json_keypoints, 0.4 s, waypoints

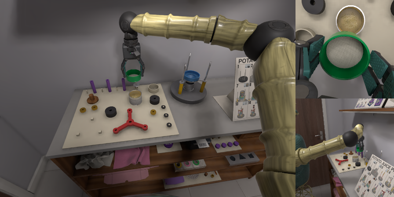R 761 41 160, -1 1 -100, -7 100 1, 78. Base. Head -3 41. Camera 134 -5 526, 75 -4 -66, -5 -100 0
{"arm": {"points": [762.1, 40.2, 280.5, 764.7, -8.0, 160.2, 757.8, 89.7, 160.8]}, "base": [0.0, 0.0, 0.000], "head": [-0.049, 0.719]}

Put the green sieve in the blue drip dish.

{"arm": {"points": [806.3, -87.7, 335.1, 808.3, -131.0, 215.1, 802.2, -44.4, 215.1]}}
